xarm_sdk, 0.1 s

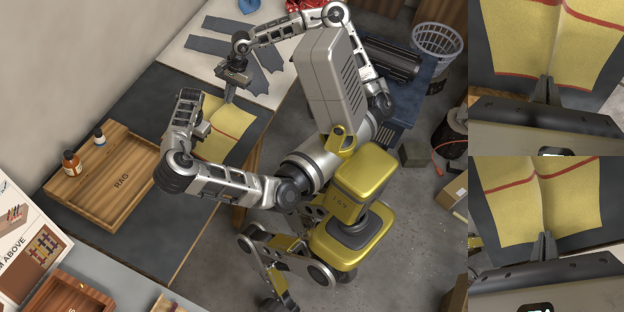R 452 -6 849, -7 28 -96, 97 24 0, 2. L 397 212 848, 0 0 -100, -97 -24 0, 3. Base. Camera -266 809 2052, 37 -45 -82, -71 -70 6
right.set_servo_cartesian([452.0, -5.5, 848.9, -179.9, -17.1, 104.1])
right.set_gripper_position(18)
left.set_servo_cartesian([397.3, 211.9, 847.6, -179.8, -0.1, -75.8])
left.set_gripper_position(21)
base.move(0.0, 0.0, 0.0)

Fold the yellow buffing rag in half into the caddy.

right.set_servo_cartesian([452.0, -5.5, 867.9, -180.0, -17.1, 104.1])
right.set_gripper_position(16)
left.set_servo_cartesian([397.4, 211.9, 865.6, -179.9, 0.0, -75.9])
left.set_gripper_position(39)
base.move(-0.3, 0.0, 0.0)
